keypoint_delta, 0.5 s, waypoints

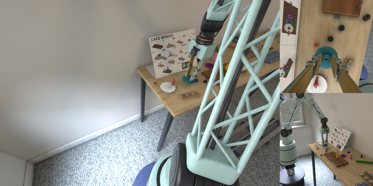R 356 530 663, 0 100 0, 44 0 -90, 33. Base. Camera 608, 0 73 68, 100 0 0

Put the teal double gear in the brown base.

R672444570506500490497500509 B500500500
